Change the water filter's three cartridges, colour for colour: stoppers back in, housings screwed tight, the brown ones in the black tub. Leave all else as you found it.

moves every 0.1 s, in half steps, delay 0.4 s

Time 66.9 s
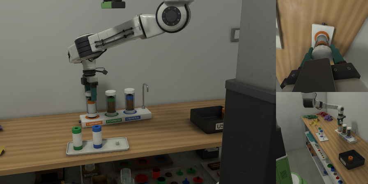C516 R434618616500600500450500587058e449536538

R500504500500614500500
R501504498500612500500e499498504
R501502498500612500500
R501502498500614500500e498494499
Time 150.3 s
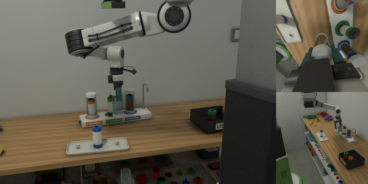C516 R472609598500600500475500597058e443529523

R468474574500452500500e514488558
R467494578502452501500e518498559
R468502572502456501500e520504558
R478504554501468502500e517502547
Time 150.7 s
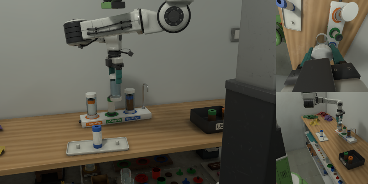C516 R469589605500600500441500581058e442521527

R486502533501480502500
R494500515
R497500503500498500500
R500500500
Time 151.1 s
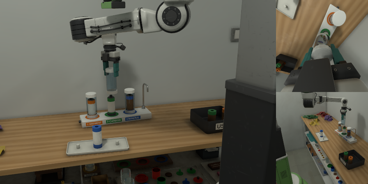C516 R462586620501600500417501556058e445519540

hold
hold
hold
R500512500
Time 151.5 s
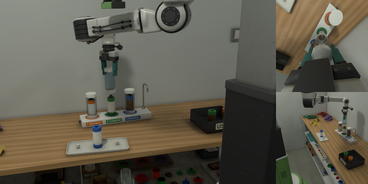C516 R460587625500600500412500548058e447519544

R500530500
R500558500
R500580500e510538503
R500596500e513546504
R500596500e517552505
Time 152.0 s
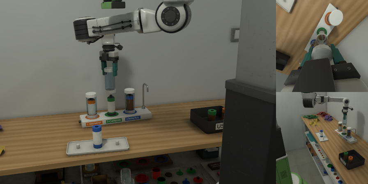C516 R460588625500600500412500548058e447520544

R501580498e515544505
R501556498e512528503
R500534500
R502520501502504501500
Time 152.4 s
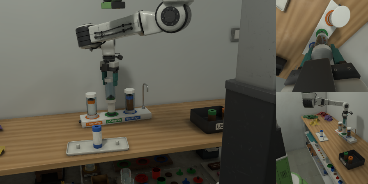C516 R460604625500600500413500548058e449528545

R500508500500522500500
R499504498500546500500
R501504498500576500500e498494501
R500504500500600500500
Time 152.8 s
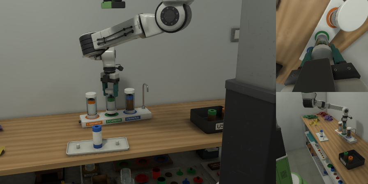C516 R460617625500600500412500548058e452535546

R498504499500610500500
R498504499500612500500e499492504
R498504499500614500500
R498504499500614500500e499492502
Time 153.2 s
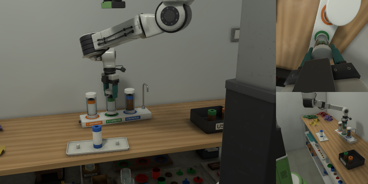C516 R460618625500600500432500574058e452535546

R498504499500614500500
R498504501500614500500e501494504
R498504501500612500500
R498504501500612500500e499492502
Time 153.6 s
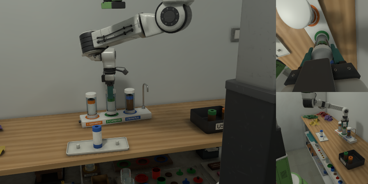C516 R460618625500600500507500600058e452534547

R499504502500614500500
R499504502500614500500e501494504
R499504502500614500500
R499504502500614500500e501496504
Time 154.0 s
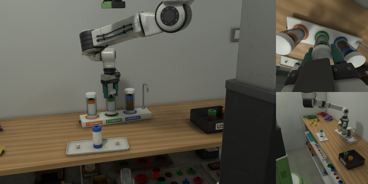C516 R460618625500600500578500563058e452532547

R499502502500614500500
R501502502500614500500e501496504
R501502502500614500500
R501502502500614500500e501494504
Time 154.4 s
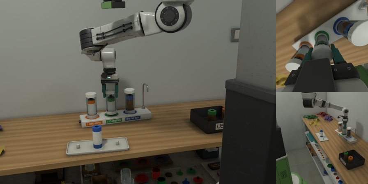C516 R460618625500600500599500485058e451531548

R502502501500614500500
R502500501500614500500
R502500501500614500500e501496504
R502500501500606500500
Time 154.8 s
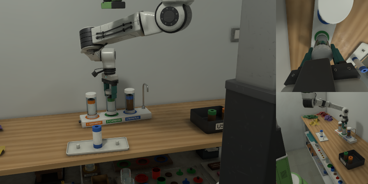C516 R460618625500600500556500417058e451530548

R502500501500566500500
R502500501500524500500
hold
hold
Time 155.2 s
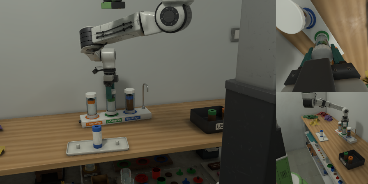C516 R460618625500600500486500401058e451529549

R502500499500500500510
R502500499500500500509
hold
hold
R500500500500492500500
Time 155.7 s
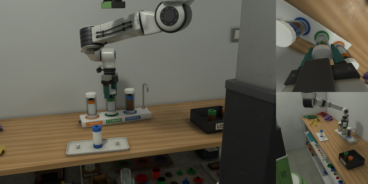C516 R460618625500600500449500414058e451529549

R498498499500454500500e499496502
R500498500500414500500
R500498500500394500500
R500500500500390500500e500502500
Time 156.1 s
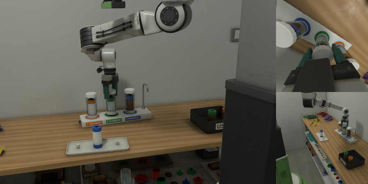C516 R460618625500600500449500414067e451529549

R500500500500388500500
R500500500500388500500
R501500498500388500500e501502498
R500498500500388500500
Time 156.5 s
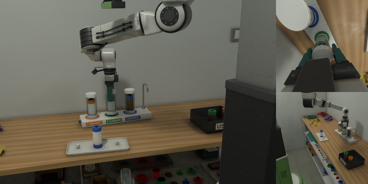C516 R460618625500600500509500400067e451530548

R500498500500390500500
R500500500500390500500e500504500
R500500500500388500500
R500498500500388500500e500502500
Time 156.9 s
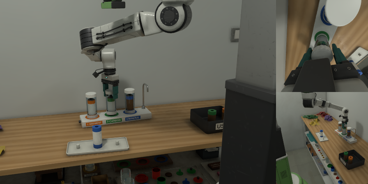C516 R460618625500600500579500439067e451530548

R501498498500388500500
R501500498500390500500e501504498
R500500500500390500500
R500500500500388500500e501506496
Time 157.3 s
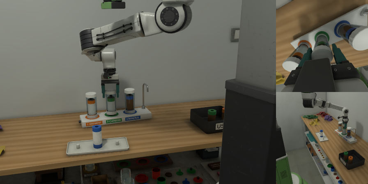C516 R460618625500600500599500516067e452531548

R500500500500388500500
R500498500500388500500e501506498
R500498500500388500500
R500498500500390500500e501506496
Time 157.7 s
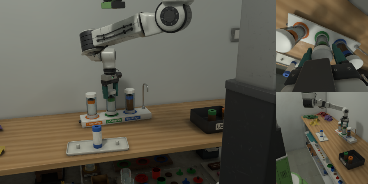C516 R460618625500600500556500583067e452532547

R501500498500390500500
R500500500500396500500e501506496
R502500501500434500500
R500498500500476500500
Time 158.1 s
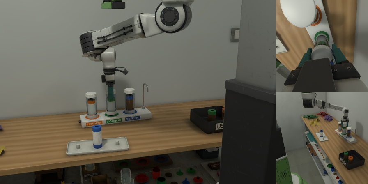C516 R460618625500600500487500599067e452534547

hold
hold
R500500500500500500460
R500500500500500500460
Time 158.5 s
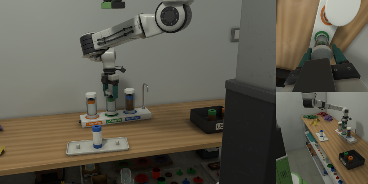C516 R460618625500600500426500567067e452535547

R502500501500500500460
hold
R500500500500500500460
R500500500502500501490
R500500500502508501490
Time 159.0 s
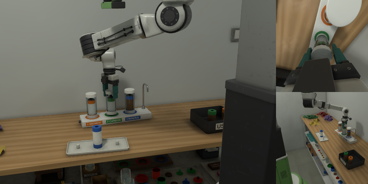C516 R460618625500600500426500567066e452536546

R500500500500544500490
R500500500502584501500e497490503
R500500500502604501500
R500500500502606501500
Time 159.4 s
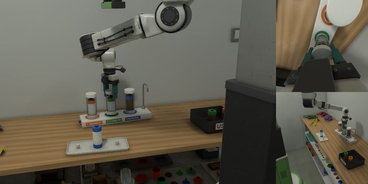C516 R460618625501600500426500568059e452536546

R500500500502606501500e499494504
R499500502502608501500
R499500502502608501500e498490499
R499500502502608501500
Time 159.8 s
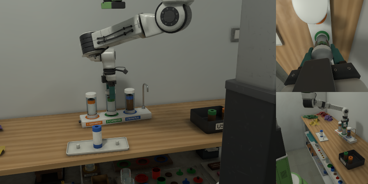C516 R460618625501600500478501597058e452534547

R499500502502608501500
R499500502502608499500e498492501
R499500502502606499500
R499500502502606499500
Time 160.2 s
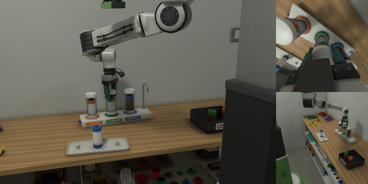C516 R460618625500600499545501589058e452533548

R499500502501608498500e500496500
R499500502501608498500
R501500502501608498500
R501500502501608498500e499496502
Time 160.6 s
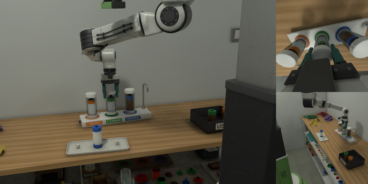C516 R460619625500600499598501522058e452531548

R502500501501608498500
R500500500501608498500
R500500500498606499500e501494504
R500500500498606499500
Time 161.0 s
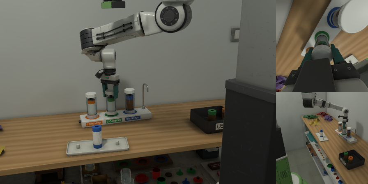C516 R460619625499600500584501446058e452531548

R502500501498608499500
R502500501498608499500e503498505
R500500500498608499500
R500500500500600500500e500492506
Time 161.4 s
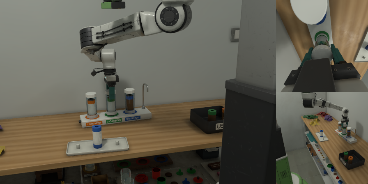C516 R460619625500600500521500402058e451530548

R500500500500564500500
hold
hold
hold
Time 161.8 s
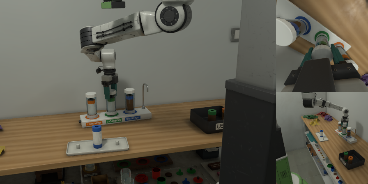C516 R460619625500600500445500416058e451530548

R500500500500500500510
R500500500500500500509
hold
hold
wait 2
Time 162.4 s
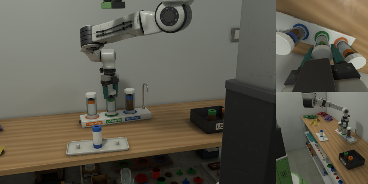C516 R460619625500600500430500428058e451529549

R500498500500476500500
R500498500500432500500
R501500498500400500500e500502500
R502500499500390500500
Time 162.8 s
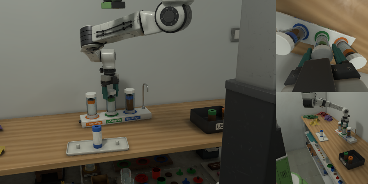C516 R460619625500600500430500428067e451529549

R502498501500390500500
R500500500498390499500e502504501
R500500500498388499500
R500498500500388500500e500500500
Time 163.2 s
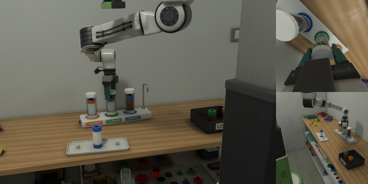C516 R460619625500600500476500403067e451529549

R500498500500388500500
R500498500500390500500
R501500498500390500500e500504500
R500500500500388500500
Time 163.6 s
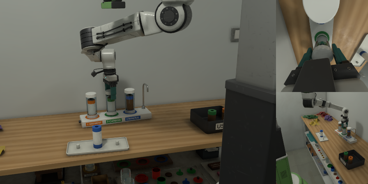C516 R460619625500600500555500416067e452530549

R500500500500388500500
R500500500500388500500e500504500
R501498498500388500500
R500498500500390500500e500502500
